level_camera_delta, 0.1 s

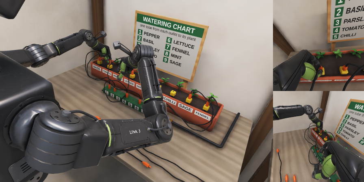R -57 435 772, -43 90 1, -6 -4 100, 26, tips 16 18 107, 16 76 108, 6 43 74, -10 40 66, -21 39 60. L -135 511 1095, 41 90 -17, -31 -4 -95, 1, tips 14 -35 124, 16 -57 126, 6 -45 63, -10 -43 56, -22 -42 51. Base. Camera 664, 4 56 83, 100 -8 0

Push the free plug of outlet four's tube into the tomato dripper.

R500500500500500500501t500499500i500500500m500500500l499500499 L500505499500500500499t503479493i504521491m500500501r500501501l501501501 B500500500
